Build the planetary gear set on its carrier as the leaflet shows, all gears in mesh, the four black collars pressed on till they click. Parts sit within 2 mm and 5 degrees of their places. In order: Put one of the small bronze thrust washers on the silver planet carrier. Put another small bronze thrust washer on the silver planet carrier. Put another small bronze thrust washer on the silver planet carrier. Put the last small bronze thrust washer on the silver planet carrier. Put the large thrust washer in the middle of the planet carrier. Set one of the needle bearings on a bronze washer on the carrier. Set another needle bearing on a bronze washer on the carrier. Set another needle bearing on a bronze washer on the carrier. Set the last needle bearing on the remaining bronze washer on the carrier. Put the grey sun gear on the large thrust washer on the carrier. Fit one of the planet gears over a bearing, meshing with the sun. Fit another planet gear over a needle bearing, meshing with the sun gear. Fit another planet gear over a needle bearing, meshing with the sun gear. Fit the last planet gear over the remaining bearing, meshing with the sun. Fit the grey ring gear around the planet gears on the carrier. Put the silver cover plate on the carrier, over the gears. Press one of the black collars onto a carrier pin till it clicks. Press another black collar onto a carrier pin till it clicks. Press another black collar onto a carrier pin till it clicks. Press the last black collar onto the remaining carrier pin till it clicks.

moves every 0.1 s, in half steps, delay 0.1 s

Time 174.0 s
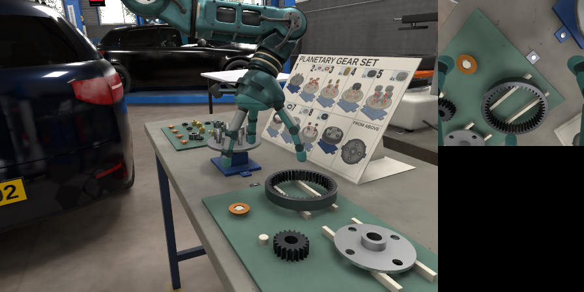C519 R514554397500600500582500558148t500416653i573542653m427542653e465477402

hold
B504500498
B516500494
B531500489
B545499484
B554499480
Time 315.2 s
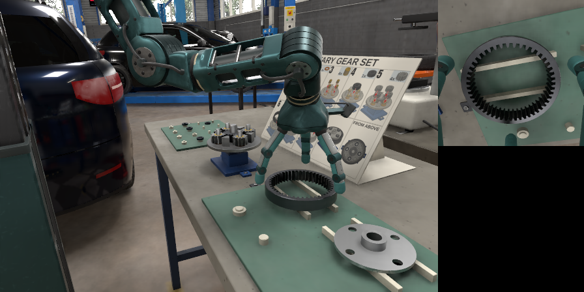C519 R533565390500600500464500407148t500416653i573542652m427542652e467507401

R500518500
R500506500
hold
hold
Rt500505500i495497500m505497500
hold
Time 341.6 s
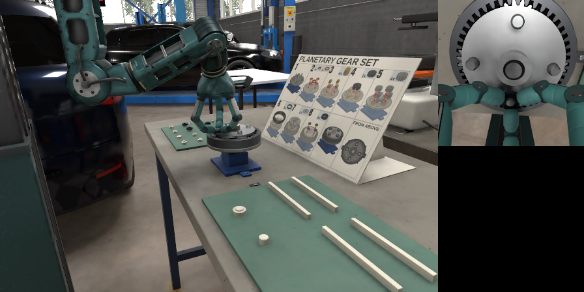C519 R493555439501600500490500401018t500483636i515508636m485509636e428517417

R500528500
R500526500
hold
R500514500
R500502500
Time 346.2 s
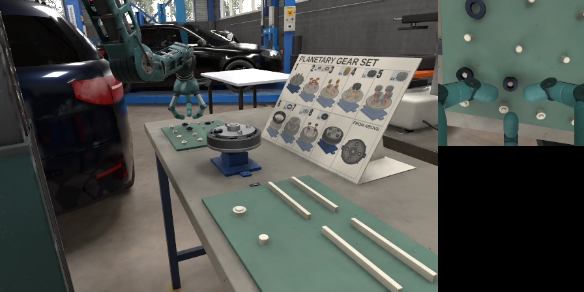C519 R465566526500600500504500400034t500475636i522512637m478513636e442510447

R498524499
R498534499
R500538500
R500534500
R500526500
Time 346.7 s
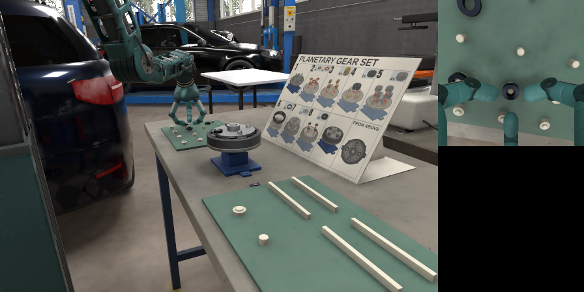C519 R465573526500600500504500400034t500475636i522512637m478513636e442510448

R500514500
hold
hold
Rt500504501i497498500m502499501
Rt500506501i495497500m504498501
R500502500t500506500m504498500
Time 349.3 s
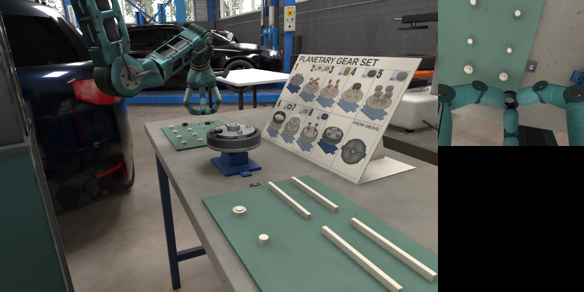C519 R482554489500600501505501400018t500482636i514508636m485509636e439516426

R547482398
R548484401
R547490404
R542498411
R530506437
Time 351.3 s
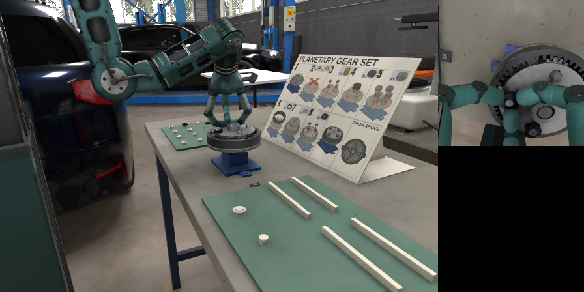C519 R500555453500600500505500400018t500482636i514508636m484509636e439516419

R500526500t500512492i483490487m517490487
R500526500t500514491i481489485m519489485
Ri481489484m520489484
R500514500m520489485
R500502500
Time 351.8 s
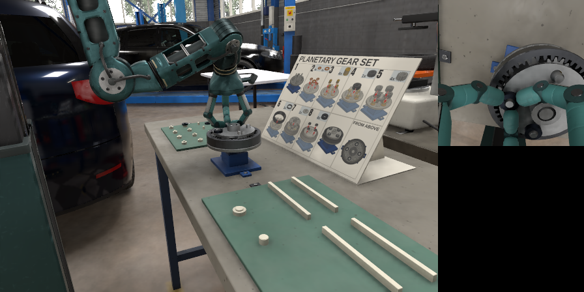C519 R500556453501600501505501400018t500482635i514508635m484509635e439516419

R500496500
R500492500
hold
hold
Rt500515489m520488482
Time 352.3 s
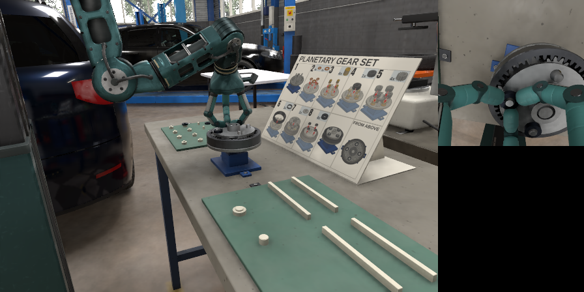C519 R500555453500600500505500400018t500482636i514508636m485509636e439516419

hold
Rt500511492i485491487m516491487
Rt500504497i494497496m506497496
Rt500499500i501500500m499500500
Rt500498500i501501500
Rt500497500i502501500m498501500
Rt500497500i503502500m497501500
Rt500494500i507504500m494503500
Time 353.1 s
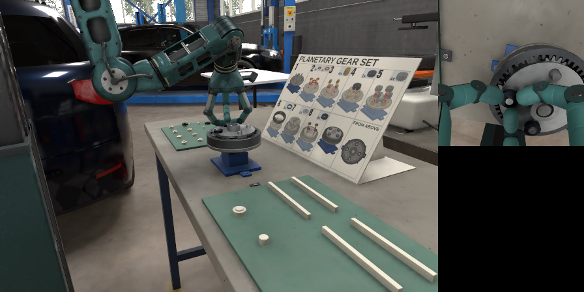C519 R500554453500600500505500400020t500480636i514508636m484509637e439516419

hold
hold
hold
R499498502i501501500
R497488507
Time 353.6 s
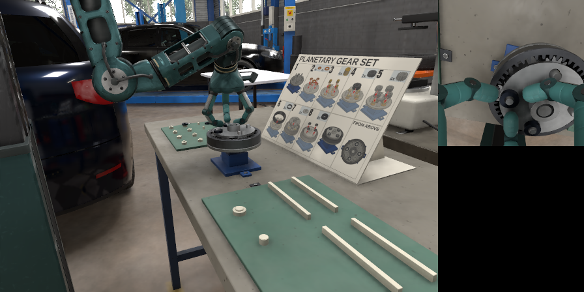C519 R500555453500600500505500400033t500475636i521512636m478513637e439516419

R491478518
R479474544
R468478573
R462484590
R458492595
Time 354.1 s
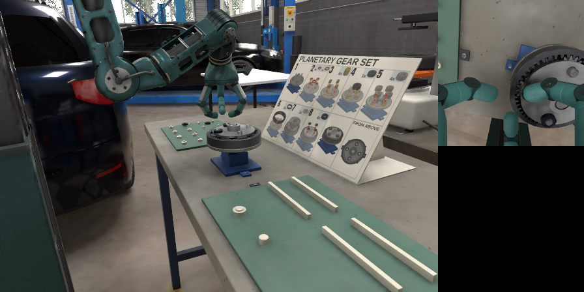C519 R495550462500600499505499400034t500474636i522513636m478513637e440516421

R457496597
R458500595502502501500
R459504593
R458506595
R458508595
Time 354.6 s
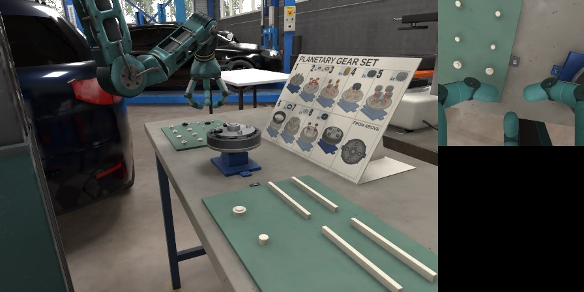C519 R484549487500600499504499400034t500474636i522513636m478513637e441515427

R458510595
R458512595503502499500
R458514595
R459516593
R459520593
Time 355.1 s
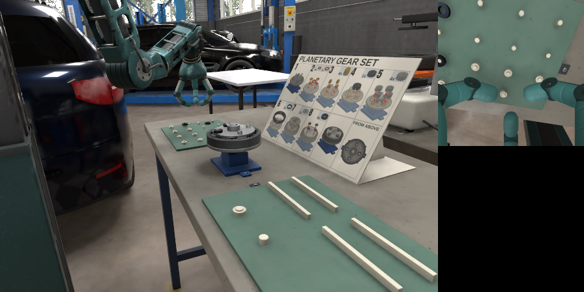C519 R473552513500600499503499400034t500474636i522513636m478513637e443513440

R459526592
R462532588502502501500
R465540581
R472544569
R482540542
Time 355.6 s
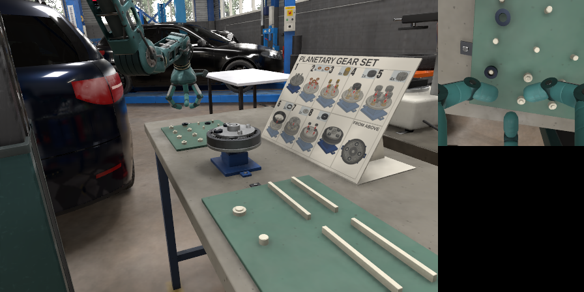C519 R462560537500600499502499400034t500474636i522513636m478513637e443506457

R493532519
R500518504
hold
hold
hold
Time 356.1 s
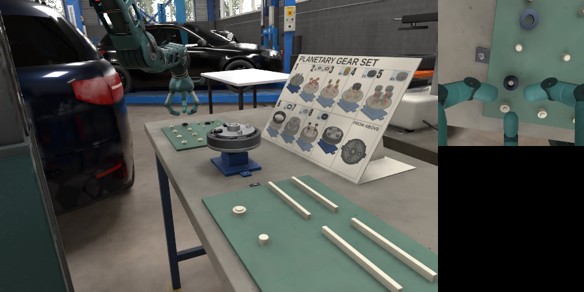C519 R459566543500600500502500400034t500474636i522513636m478513637e442503462

hold
R502512501
R502524501
R502534501
R500538500
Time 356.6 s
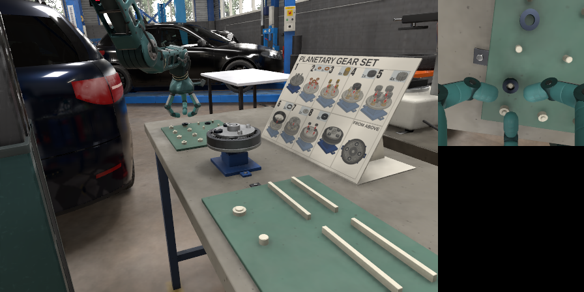C519 R459569543500600500502500400034t500474636i522513636m478513637e443503462

R500534500
R500526500
R500514500
hold
hold
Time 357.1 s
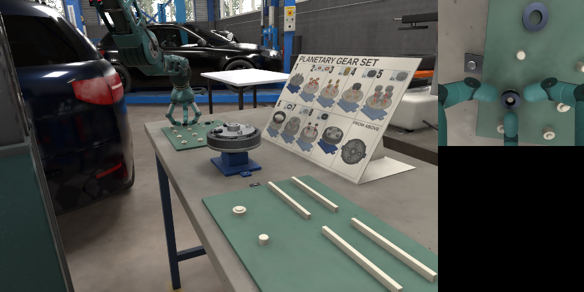C519 R459577543500600500502500400034t500474636i522513636m478513637e443502464

Rt500503501i498499500m503498500
Rt500505501i496498500m505497500
hold
Rt500504500i496498500m505497500
Rt500504500i496498500m505497500
R500500500i496498500m505497500
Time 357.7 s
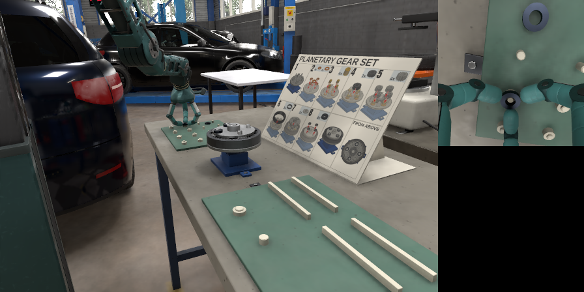C519 R459576543500600500502500400024t500479637i518510636m483510637e443502464

Rt500504500i496498500m505497500
Rt500500499i499500500m501499499
R500498500t500503497i496497497m505497496
R501484498
R504466495t500504498i495497497m506497497
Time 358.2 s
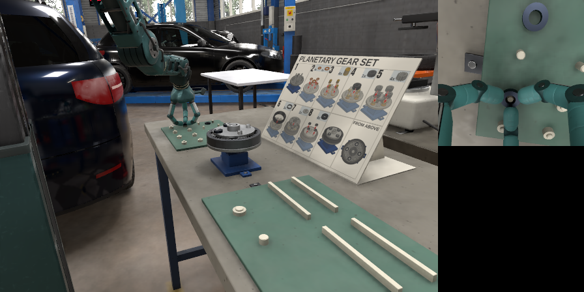C519 R459576543500600500502500400018t500482637i515509637m486508637e443502464

R510442478500504500500i494497496m506496496
R519424456500506500500t500505498i493496496m507496496
R527426433500510500500t500505497i493496495m508496495
R532438420498512499500t500506497i492495495
R538452412497514501500t500506496i491495494m509495494
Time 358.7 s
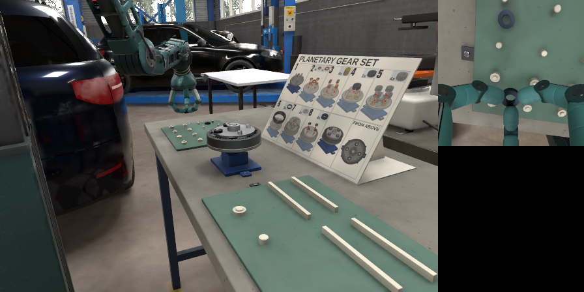C519 R463561535500600501498501400017t500482637i515509637m486508637e442508454

R539460408497514501500t500507496m510494493
R540468406497514501500i490494493
R541474402498514499500t500508495m511494492
R542478400498514499500i489493492m512493492
R542482400497514501500
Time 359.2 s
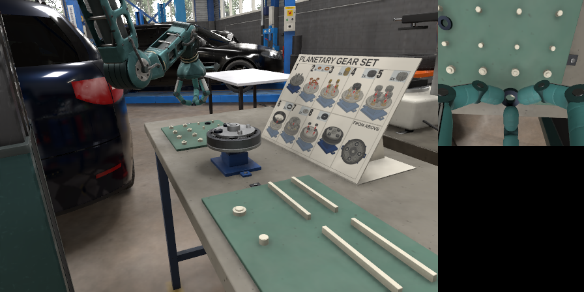C519 R473550510500600501485501401017t500482637i515509637m486508637e441514437

R543486403497514501500t500509494i487492491m513492490
R544488401498514499500
R542490400498514499500t500510493i486492489m514492488
R542492400498514499500
R542496400498514499500t500511493i485491488m515491488
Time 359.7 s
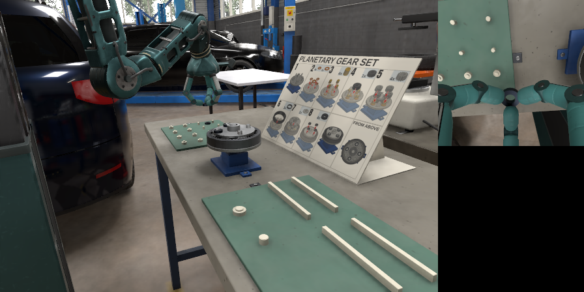C519 R485546484500600501472501404017t500482637i515509637m487508637e437516424

R542498400498514499500t500512492i484490487m516491487
R544500399497514501500
R544502401497514501500t500513491i483490486m517490486
R544506401498514499500i482489485m518489485
R541508402498514499500
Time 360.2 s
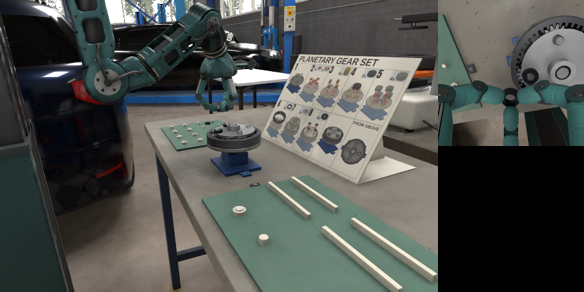C519 R496546457500600501460500408017t500482637i515509637m487508637e434517419

R540514406498512499500t500514490i481489484m519489484
R535518417498508499500
R526522441t500515489i480488483m520488482
R515520467498502499500t500514490i482489484m519489484
R507512488t500513491i482489485m518489485
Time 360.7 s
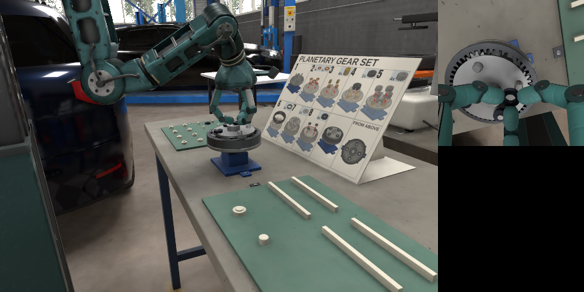C519 R505550435500600501452500412017t500482637i515509637m487508637e436516417

Rt500512492i484490487m516490487
R500500500i484490487
Ri484490487
R500502500
R498504499
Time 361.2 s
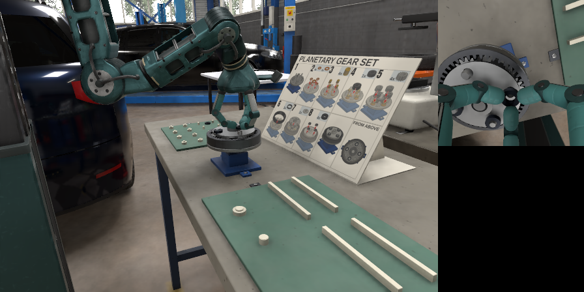C519 R506551433500600500451500413017t500482637i515509637m487508637e436516417

R496506500
R497508501
R500510500
R500510500
R500510500
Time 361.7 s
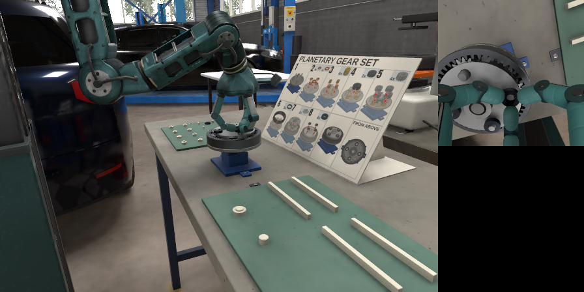C519 R506553433500600500451500413017t500482637i515509637m487508637e435517417

R500514500
R500518500
R500524500t500513491i483489485m518489485
R500528500t500515490i481488483m519488483
R500528500t500516489i479488483m521488482
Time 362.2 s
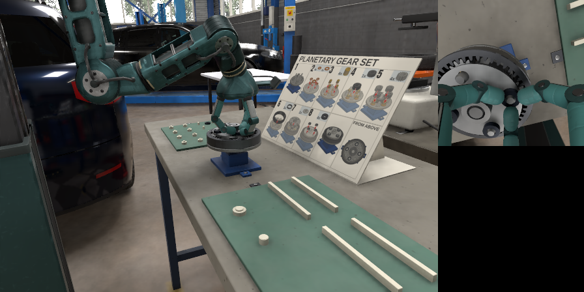C519 R506555433502600500452501413018t500482636i515509636m486508636e434516417

R500524500
R500514500
R500502500
R500496500
R500494500
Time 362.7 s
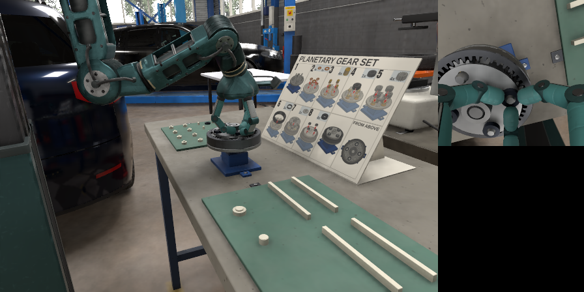C519 R506555433500600500451500413017t500482636i515509637m486508637e434517417

R500492500
Rt500516488i479488481m521488480
R500494500
hold
Rt500513491i483490486m517490485
Rt500504497i494496496m506496496
Rt500499500i501500500m499500500
Rt500498500i501501500m499501500
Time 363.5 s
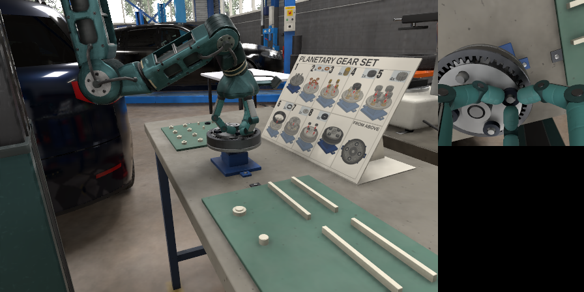C519 R506554433500600500451500413017t500482637i515509638m487508638e434517417

Rt500497500i502501500m498501500
Rt500497500i503502500m497501500
Rt500493499i506504499m492504499
Rt500495500
hold
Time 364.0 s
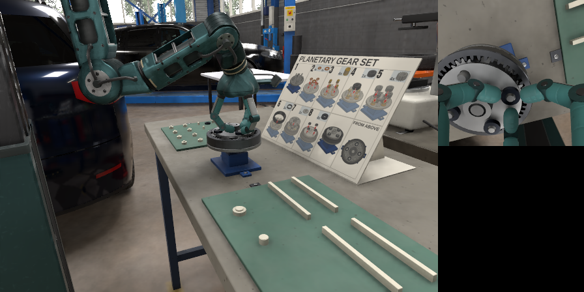C519 R506554433500600500451500413028t500476636i519511637m482511637e435517417

Rt500499500
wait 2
R499498502
R499484508
R496470522500498500500
R489460551500494500500
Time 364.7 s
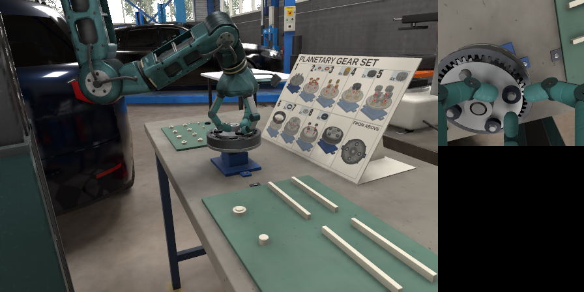C519 R506552434500600500452500413034t500474636i522513637m478513637e435517417

R482458581500488500500
R480464599500484500500
R479474607500482500500
R478482609502480501500
R477486607501480503500
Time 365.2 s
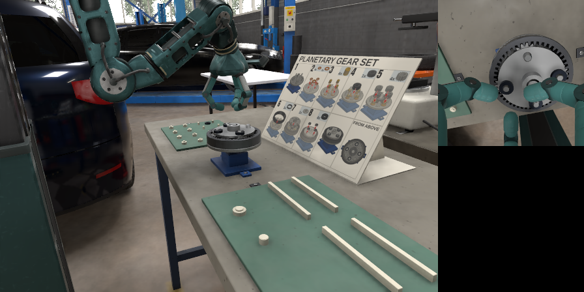C519 R501543455501600499462499408034t500474636i522513637m478513637e439516420

R478488609502480501500
R478492609502480501500
R476496609502480501500
R478498609502480501500
R478500609502480501500
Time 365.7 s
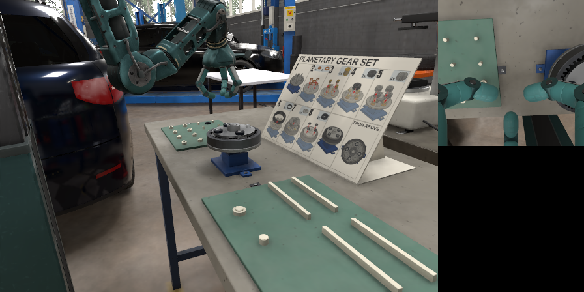C519 R495540484500600499479499402034t500474636i522513637m478513637e447514430

R478502609502480501500
R478504609502480501500
R479506607502480501500
R478510609503480499500
R478512609503480499500
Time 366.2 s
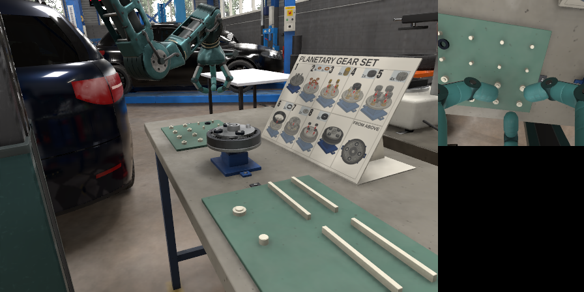C519 R489541513500600499498499400034t500474636i522513637m478513637e452508447

R479518607502480501500
R481522606502480501500
R482532598503482499500
R485538584504488500500
R490540554504494501500
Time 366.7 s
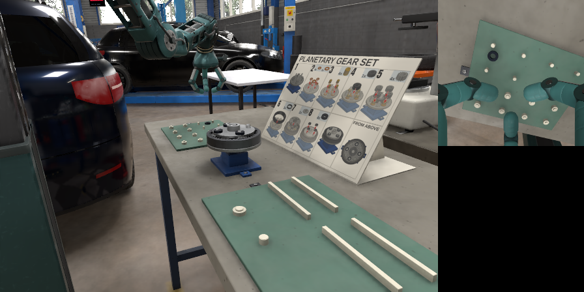C519 R483547541500600498516498401034t500474636i522513637m478513637e456497466

R496532526
R502520507
R502506501503500499500
hold
hold
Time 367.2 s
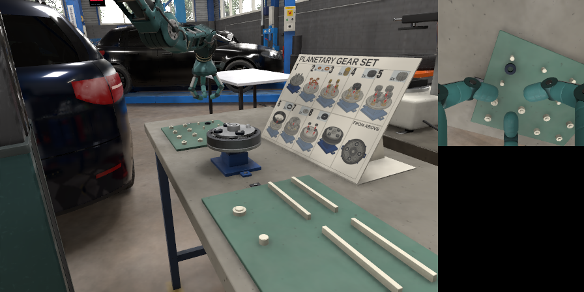C519 R481553549500600500519500402034t500474636i522513637m478513637e457491472

R502502501
R502510501e502508501
R500526500e500526500
R501542498e500540500
R501550498e500542500
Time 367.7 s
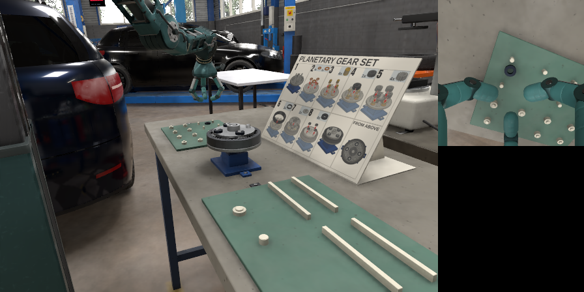C519 R481556549500600500519500402034t500474636i522513637m478513637e457494472

R502548501e501538503
R500542500e499538502
R500532500e500540500
R500518500e500534500
R500504500
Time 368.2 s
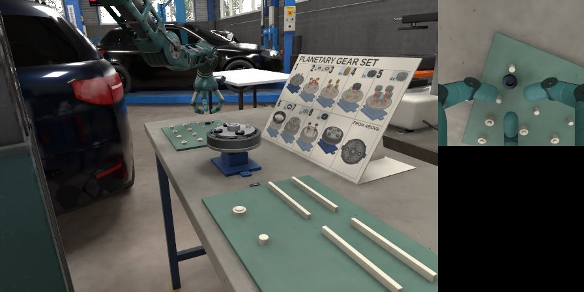C519 R482568549500600500519500402034t500474636i522513637m478513637e457504472

hold
hold
hold
R497512501500496500500
R499524504500492500500
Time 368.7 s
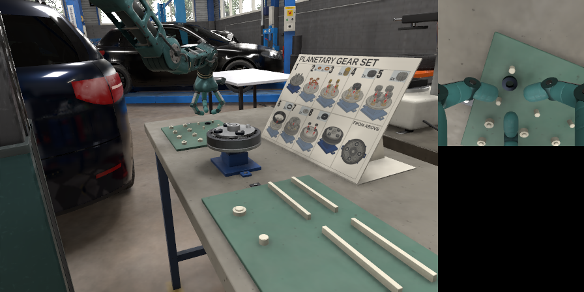C519 R482568549500600500519500402034t500474636i522513637m478513637e457506472

R499534502
R500538500500498500500
R500536500
R500528500
R500516500
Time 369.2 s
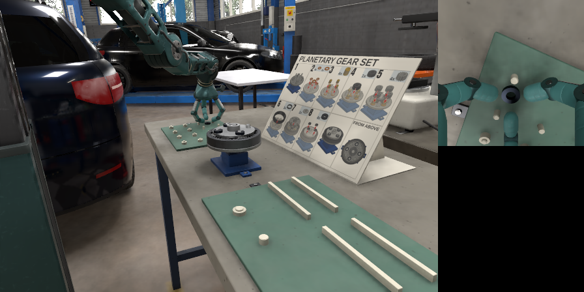C519 R481577549500600500522500403034t500474636i522513637m478513637e458504474

hold
hold
hold
Rt500506500i496497500m505497500
R500498500
Ri496497500
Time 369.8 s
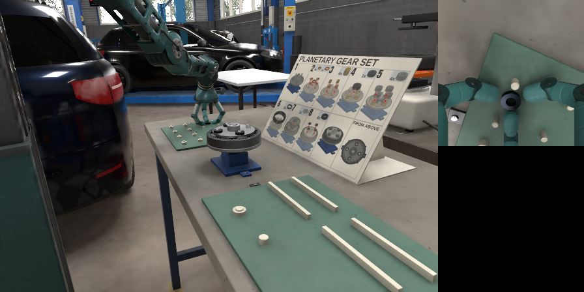C519 R481579549500600500522500403029t500477636i520512637m480512637e458503475

Rt500503500i495497500m505497500
Rt500503500m505497500
Rt500503500i495497500m505497500
Rt500499500i499500499m501499499
Rt500503497i493496495m507496494
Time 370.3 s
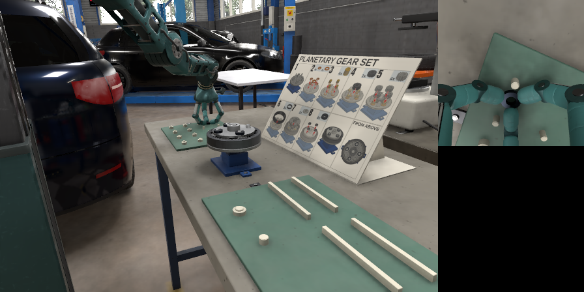C519 R481578549500600500522500403019t500482637i515509637m485509638e458503475

R502494494t500502498i495497496m505497496
R505478487t500503498m505497497
R509464469500506500500
R517456444500516500500t500504498i494497497m506496497
R523454421498524499500i494496496m507496496
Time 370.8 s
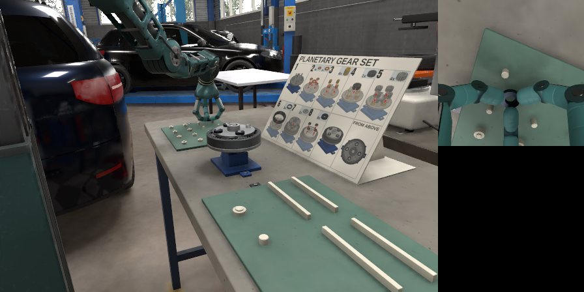C519 R483573545500600500519500402018t500482636i515508636m486508636e457508470

R526456407497530501500
R529462400499534502500t500506497i492495495m508495495
R532466397497536501500m509495494
R532470397498536499500t500507496i491494494m509494493
R532472397498538499500
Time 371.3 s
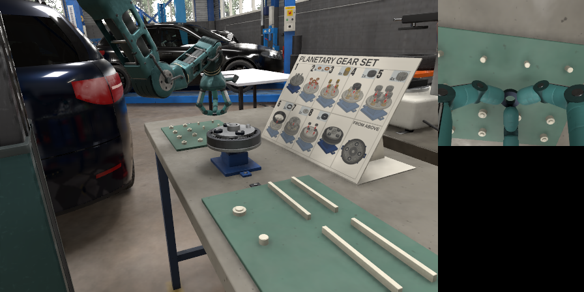C519 R490562520500600501490501400017t500482636i515508637m486508637e453521451

R530474396497538501500t500508495i490494493m511493492
R533474395497538501500i489493492
R533476395497536501500t500509494i488493491m512493491
R533478395498536499500
R534480393498536499500t500510493i487492490m513492490
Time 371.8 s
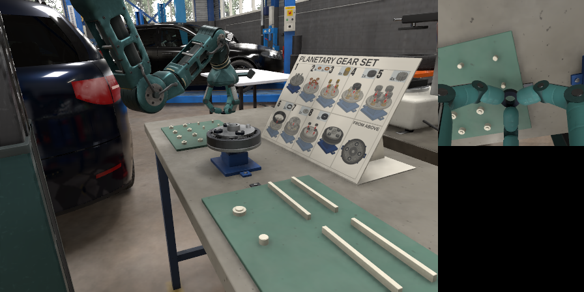C519 R499555492500600501458500409017t500482636i515508637m486508637e450527436

R534482393497538501500
R533484395497538501500t500511493i486491489m514491489
R533486395498536499500t500511492i485491488m515491488
R534488393498534499500
R532494397498530499500t500512491i484490487m516490487
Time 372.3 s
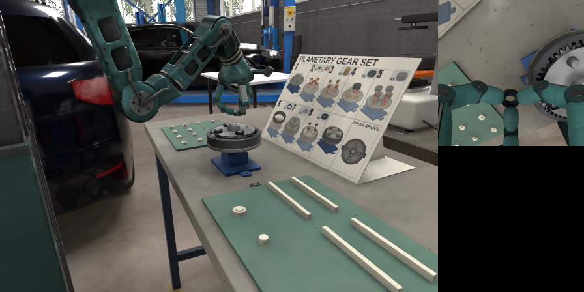C519 R507551464500600501430501428017t500482636i515508637m486508637e447530426

R527500410497522501500
R519506437497512501500t500513491i483489486m517489486
R513510464498504499500t500514490i482489485m518489485
R506508485
Ri481488484m519488484
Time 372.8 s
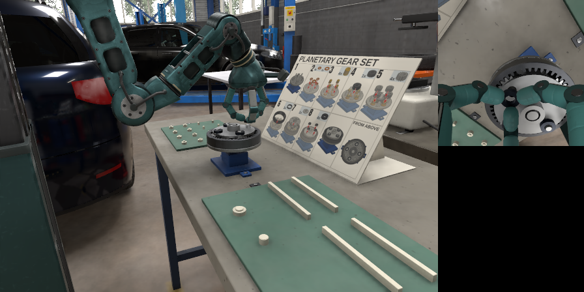C519 R513551447500600500421500438017t500482637i515508637m486508637e446530422

Rt500515489i481488483m519488483
Rt500515488i480488482m520488482
hold
R500504500
R498506499
R497510501
